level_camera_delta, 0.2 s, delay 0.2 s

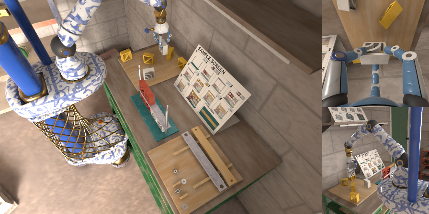R 13 803 1072, 6 100 2, 14 -3 99, 45, tips 0 -32 146, 29 16 147, -23 13 148. Base. Camera 992, 0 81 58, 100 0 0

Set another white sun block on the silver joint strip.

R501497374499496501485t500504499i492502498m515491493
